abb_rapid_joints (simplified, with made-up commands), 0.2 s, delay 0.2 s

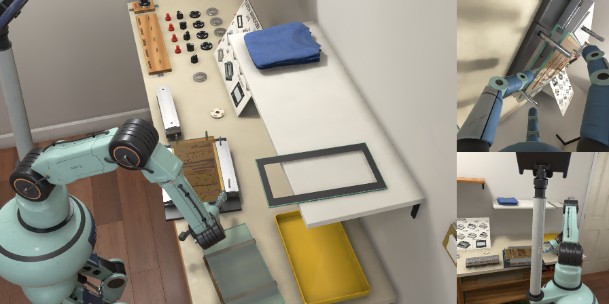R joints 29 47 101 55 69 -157, 434 -52 58, 7 80 -60, 4 60 80, 99, tips 0 -8 147, 71 41 147, -71 41 147. Torso joints 284. Base. Camera 296 -1136 1491, 14 67 -73, 97 -24 -3
MoveAbsJ [29.3,46.8,101.1,55.0,69.1,-156.9], v10, fine, tool0;
g_MoveTo 98.8;
Set_thumb [0.0,-7.8,147.0];
Set_index [70.9,41.2,146.6];
Set_middle [-71.3,41.2,146.5];
Set_torso [284.0];
Set_base [0.0,0.0,0.0];

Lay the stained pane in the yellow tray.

MoveAbsJ [27.7,47.4,102.0,56.7,67.5,-157.8], v80, fine, tool0;
g_MoveTo 98.2;
Set_index [70.6,40.7,146.1];
Set_middle [-71.1,40.5,146.1];
